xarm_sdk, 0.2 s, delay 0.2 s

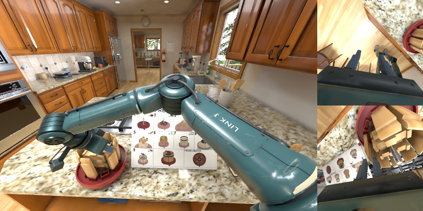R 455 74 172, 36 -32 -88, 66 75 0, 16. L 377 425 270, -1 1 -100, 15 -99 -2, 52. Base. Camera 116 -28 526, 83 -28 -48, -31 -95 0
right.set_servo_cartesian([455.3, 73.7, 171.6, -179.7, 28.7, 138.5])
right.set_gripper_position(121)
left.set_servo_cartesian([377.1, 424.6, 270.5, -179.0, 0.6, 8.5])
left.set_gripper_position(404)
base.move(0.0, 0.0, 0.0)

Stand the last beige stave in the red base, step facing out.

right.set_servo_cartesian([441.7, 26.2, 191.0, -179.5, 28.2, 137.4])
left.set_servo_cartesian([377.3, 424.2, 270.1, -179.0, 0.6, 8.5])
